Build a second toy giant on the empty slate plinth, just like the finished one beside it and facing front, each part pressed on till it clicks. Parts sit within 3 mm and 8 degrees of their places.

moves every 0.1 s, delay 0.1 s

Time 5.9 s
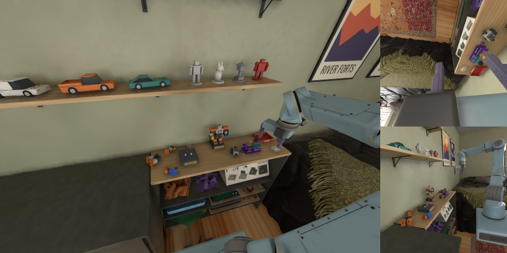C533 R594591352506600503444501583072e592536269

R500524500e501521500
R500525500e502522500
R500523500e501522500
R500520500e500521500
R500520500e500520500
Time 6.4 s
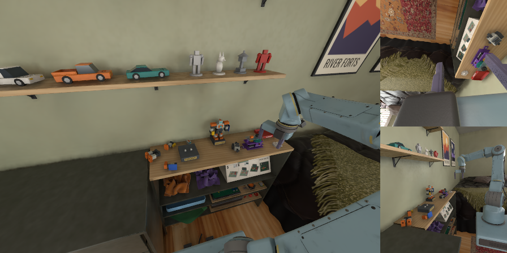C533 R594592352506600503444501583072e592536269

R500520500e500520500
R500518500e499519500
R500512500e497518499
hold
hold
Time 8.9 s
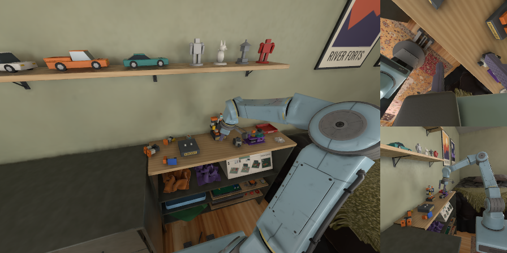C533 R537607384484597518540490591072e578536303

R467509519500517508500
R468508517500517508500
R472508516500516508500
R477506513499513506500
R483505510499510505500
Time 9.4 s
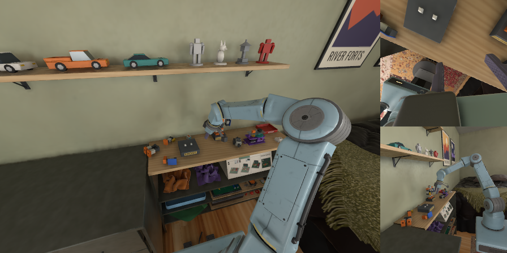C533 R521612393477595523566498575072e571538314

R491502505500506503500
hold
R500500500
hold
R499501501
R495503508500502500500
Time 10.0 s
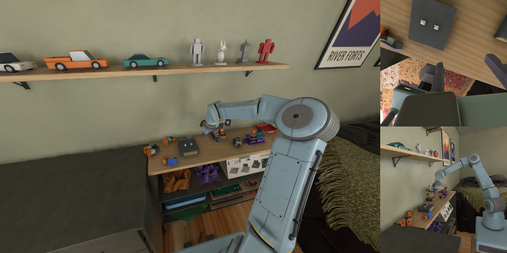C533 R518613394476594524570500571072e570539315

R489506517500504500486
R482509526500505500500
R478510532500507500471
R475513536500507500500
R475514536501507500500e478522535
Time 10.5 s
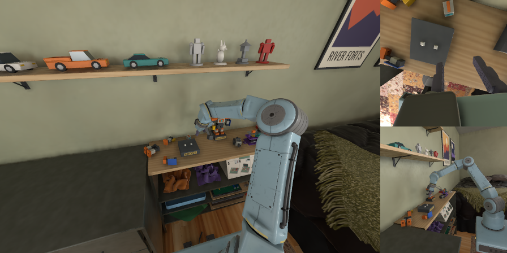C533 R509618409478594526577500563043e561546330

R476518534501507500500
R478520531500506500500
R483519525500504500500
R488516518501503500500
R495509508501502500500
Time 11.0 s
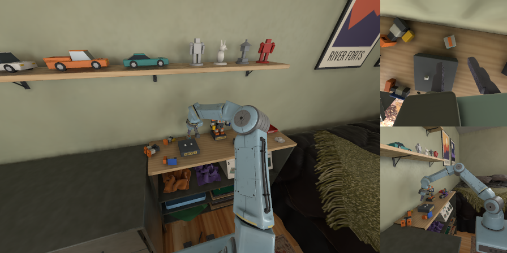C533 R498628424481594528583500555043e551557344

hold
hold
R500499500
R499501501
R498509504500502500500
R496519507500504500500
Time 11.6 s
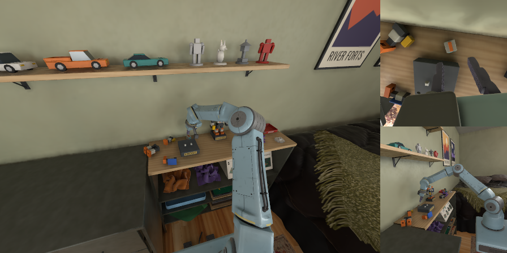C533 R497630425481594529584500554043e550558345

R495523508500503500500
R495523508500502500500
R496521507
R497518506500500500494
R501511505
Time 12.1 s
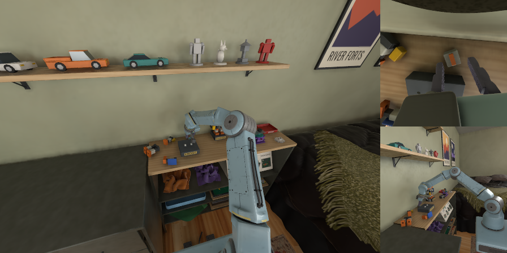C533 R495642429482594529586500551043e547565351

R504505504
R504501502
hold
hold
R500500500501500500479
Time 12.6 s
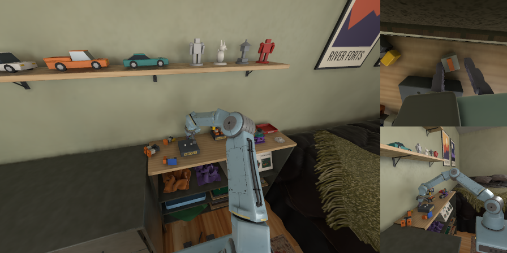C533 R496643430482594529586500551037e547566351

hold
hold
hold
hold
hold
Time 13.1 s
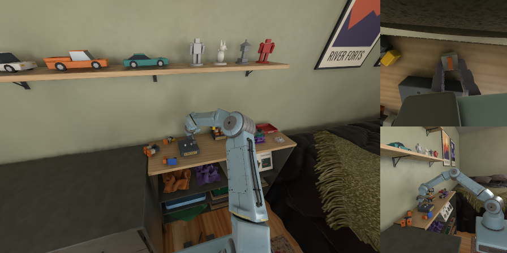C533 R496643430482594530586500551025e547566351

R500499500
R499496500
R499491500
R500485500e502497498
R500482500
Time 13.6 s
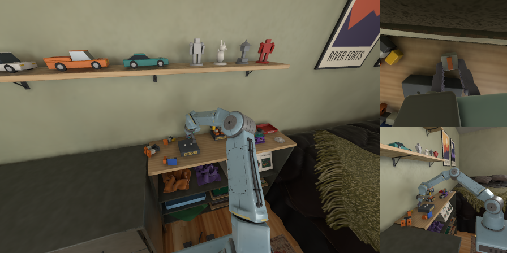C533 R496639430482594530586500551025e547565350

R500488500
R500495500
hold
R500500500
R500499499
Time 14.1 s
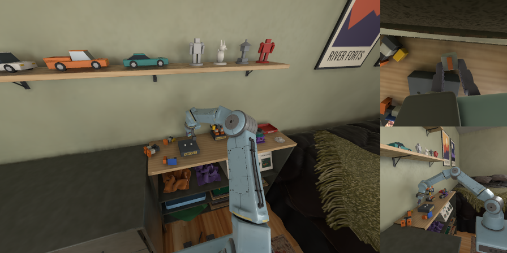C533 R496636431482594530586500551025e548563350

R506493495499502500500
R513486489499504500500
R521481481500505500500
R527481476500506500500
R532485472500508500500
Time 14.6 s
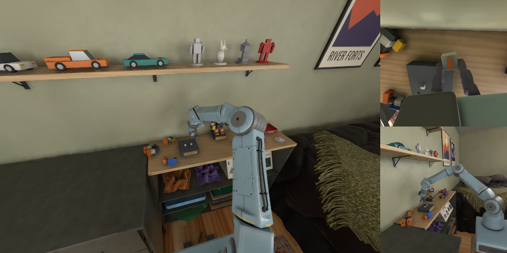C533 R505629423485594531590500544025e553554341

R534492470499508499500
R535499469499508499500e518478471
R536506469500508500500
R534514470500508500500
R530519473500507500500
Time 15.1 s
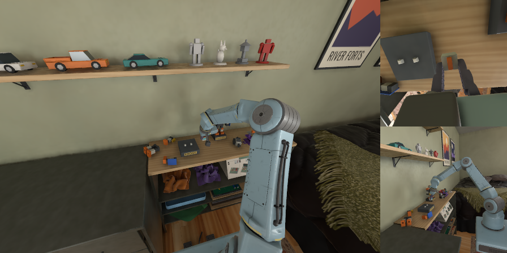C533 R524630406490594533595499530025e561542325

R522520480500506500500
R516517486500505500500
R508510493
hold
hold
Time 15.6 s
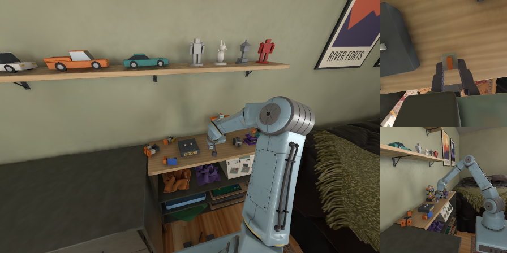C533 R531637400492594533597500523025e562540322

hold
R500507500
R500513500
R500514500
R500511499
R500508499
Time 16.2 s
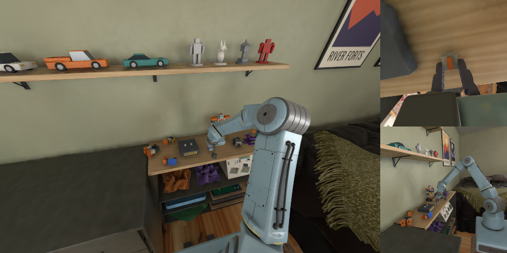C533 R531642400492594533597500523025e561542325

R500505500500500500514
R500502500
hold
R500501500
hold
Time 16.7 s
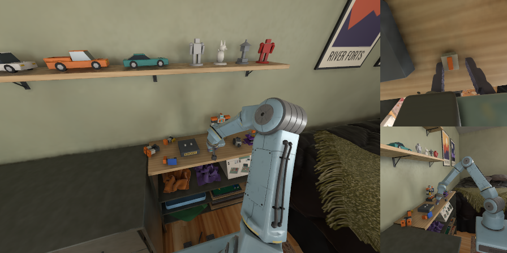C533 R531644399492594533597500523039e561542326

R499499499
R498496498
R499487495
R500479492500499500500
R496477492499495500500
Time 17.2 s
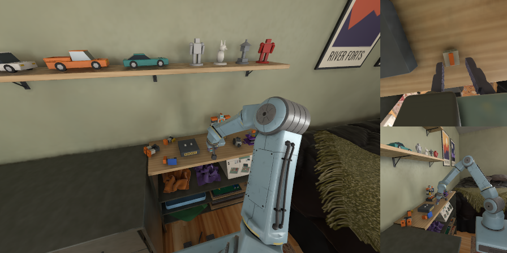C533 R530638397492594534597499524039e561540321

R491481494497491499500
R484487496496486498500
R479492497496482497500e508507507
R476494498495479498500e507509511
R474494499495478499503e504510513
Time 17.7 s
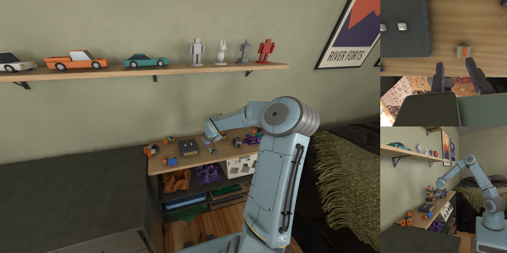C533 R521631395487596524586499550039e564541322

R472494500496478499500e501511515
R471495500496478499508e500512516
R471496500497479500500e498512518
R471497500497479501507e496513518
R470497501497479501500e494515520
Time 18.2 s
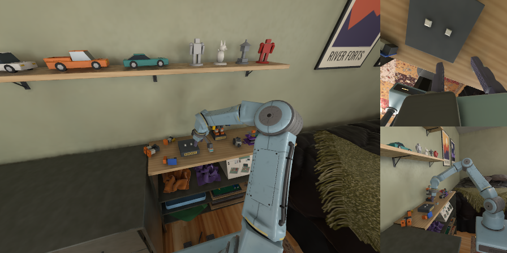C533 R504628395480598509555503583055e564547331

R469497501497479501509
R468498501497478502500
R468499501498478503511
R469500501498479503500
R468500501498479504500
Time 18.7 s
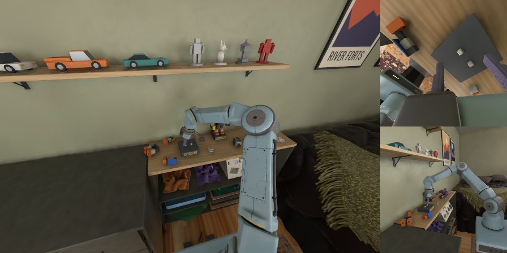C533 R487627395475597495517509598072e558556342

R467501501498479505500
R468501501499479505500
R468501501499479506500
R469502500499479506500
R470503500500479506500e482523517
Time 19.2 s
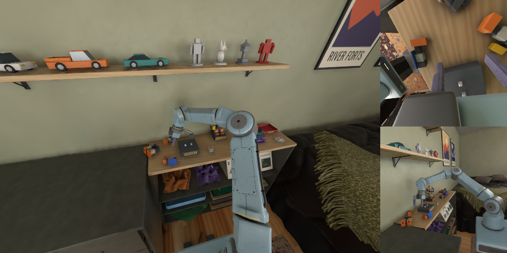C533 R471628396469594483480511597072e548567352

R470503500500480507500
R471504500500480508500
R471504498500480508500
R473505497500481508500
R476505498500483508500
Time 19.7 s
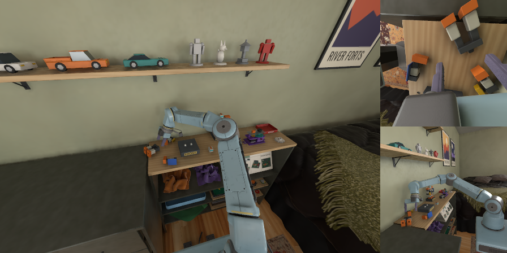C533 R455630395465589470443505582072e537579359

R481504498500487507500
R487503499500491505500
R494502500500495503500
hold
hold
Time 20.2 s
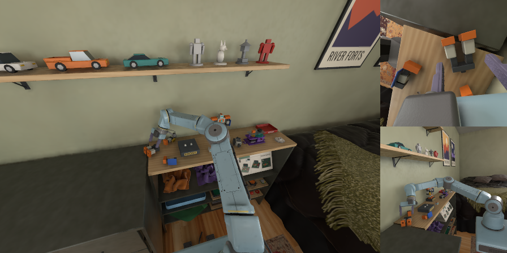C533 R449631395463586465431500573072e532584361

hold
hold
R496508497500501500500
R492516494
R490520492500501500500
R491519492
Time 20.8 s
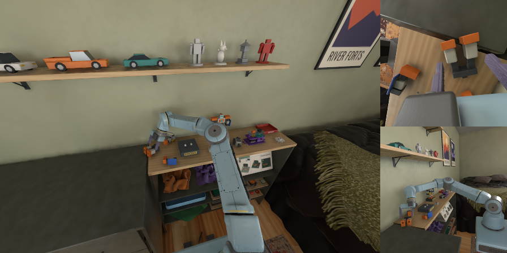C533 R446637392462586465432500574072e531586362

R492517493
R493515495500501500494
R494510499
R495504502
R497501502
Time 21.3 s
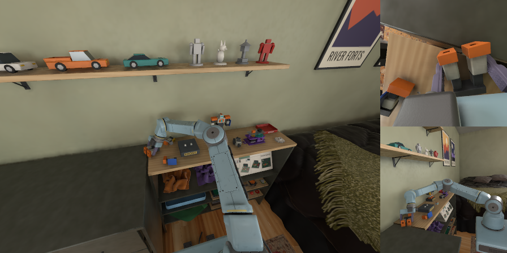C533 R443644391462586466433500574066e529589363

R499500501
hold
R500500500500500500486
hold
R500500500
hold
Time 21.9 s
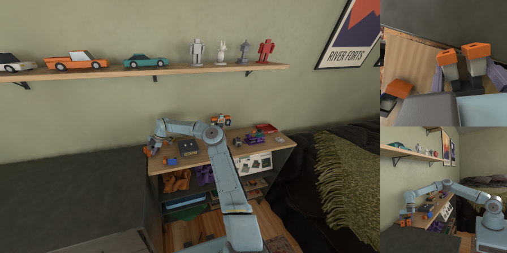C533 R442644391462586466433500574063e529589363

hold
hold
R500498500
R500494500e501500500
R500488500
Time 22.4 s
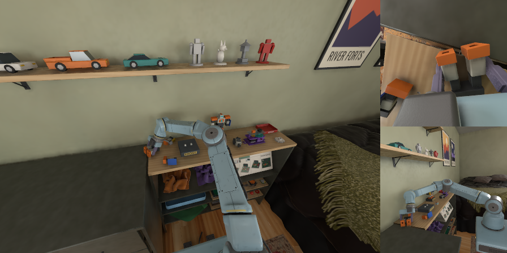C533 R442643391462586465433500574062e529589363

R500482500
R499483500
R500491500
hold
R500500500
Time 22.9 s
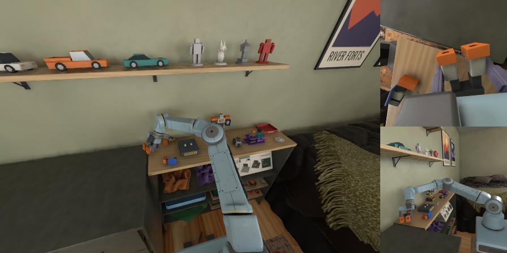C533 R442637391462586466433500574062e529586362

hold
hold
R502498501502500497500
R503497501504500492500
R503495501506501488500
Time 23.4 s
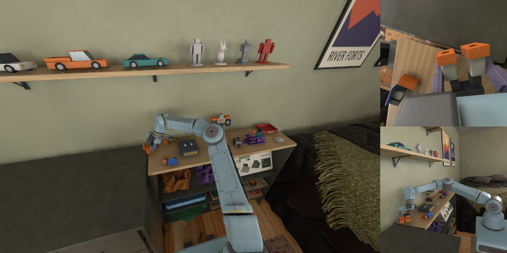C533 R443636391467589468433502574062e526584361

R504495501507501486500
R504494501508501485500
R504494501509501484500
R505495502509501484500
R505495502509501485500
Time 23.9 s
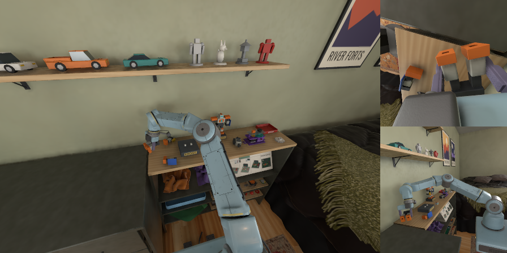C533 R445634392491598481436509576062e515575354

R505496502509502485500
R505496501509502485500
R505496501510501485500
R505497502510501485500e480496489
R505497502510501485500e480498491
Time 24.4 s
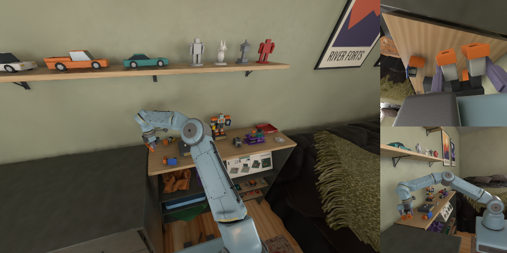C533 R448632393519598498442513580062e504570347

R505498502510501485500
R505498501510501485500
R504499501510501485500
R504499501510501486500
R504499501511501486500
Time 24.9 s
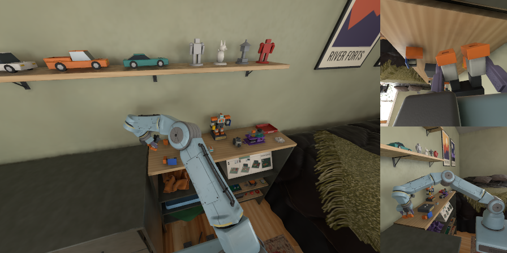C533 R451631394548586517448512584062e494570341

R505500501511501486500
R504500501511501486500
R504500502511501486500
R503501501511500486500
R503502501511500486500
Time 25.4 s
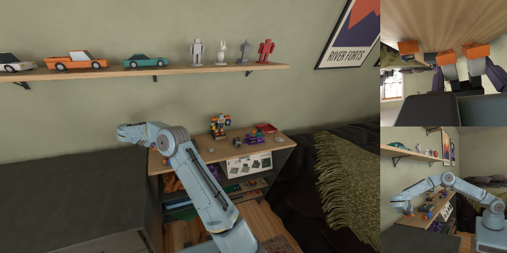C533 R453632394568565532452508587062e483572336

R503503501511500486500
R503503501511500487500
R502503501511500487500e487512495
R502503501510500489500
R501503501507499492500
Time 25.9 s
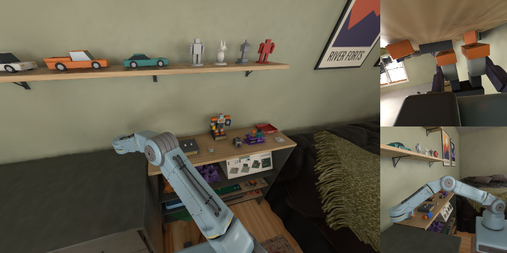C533 R454633395581542542453502588062e475578332

R501500500504499496500
hold
hold
R501507500501501500500
R501514500
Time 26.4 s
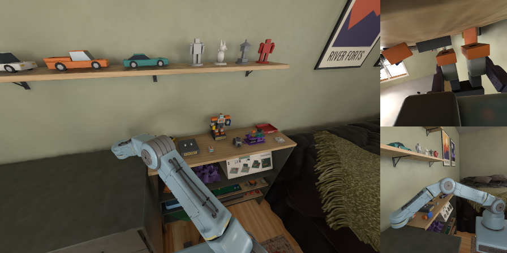C533 R455634395582535545452499588062e473579332

R501516500501500500500
R501512500502500501500
R501509501
R500506501500500500510
hold
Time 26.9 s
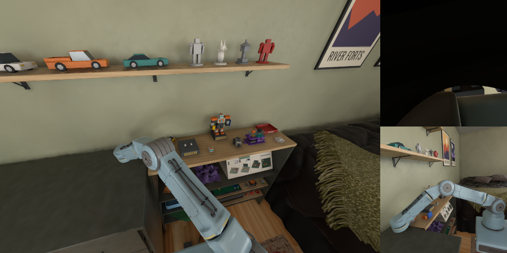C533 R455641395582534545453497588062e473582333

hold
hold
hold
R499499498
R497498495
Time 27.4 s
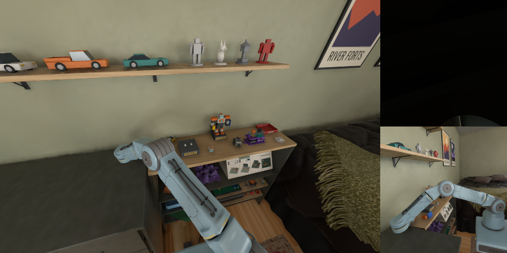C533 R455641395582534545453497588072e473582333

R489495491
R481492489500500501500
R477491489498500504500
R478492491495499508500
R480493494493499513500
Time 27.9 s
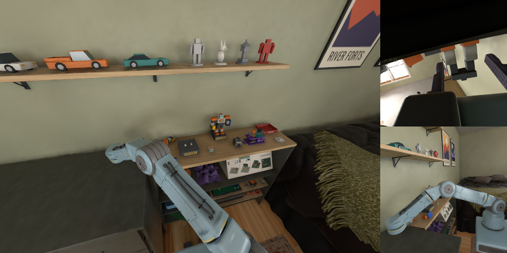C533 R445637389579544544452498588072e469582329

R481494496491500517500
R485494498490500518500
R488493499490500517500e518491511
R492492499491500518500
R495493500490500518500
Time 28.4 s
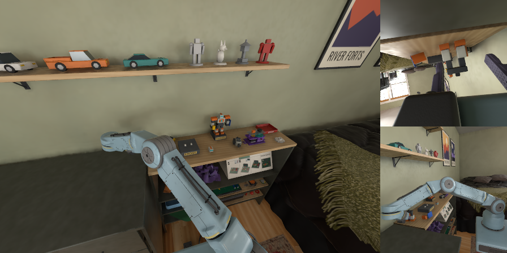C533 R438633388561571534453498588072e477577333

R497492500490499518500
R498492501490499518500
R501492502490500517500
R502491502490500518497
R505492502490500518500
